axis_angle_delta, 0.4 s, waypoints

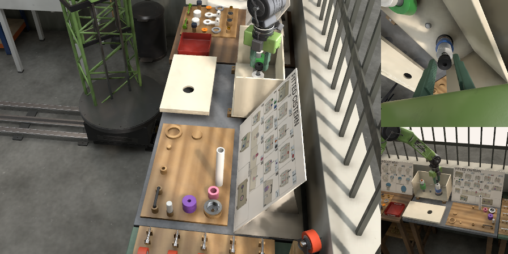R 904 148 961, 0 0 -100, 93 37 0, 37. Base. Camera 1702 -682 1819, -58 39 -71, 58 82 -2

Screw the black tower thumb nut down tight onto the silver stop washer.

position: 0.0 0.0 -0.1; rotation: 0.00 -0.04 -1.00 0.3; gripper: 1.9
base: 0.0 0.0 0.0
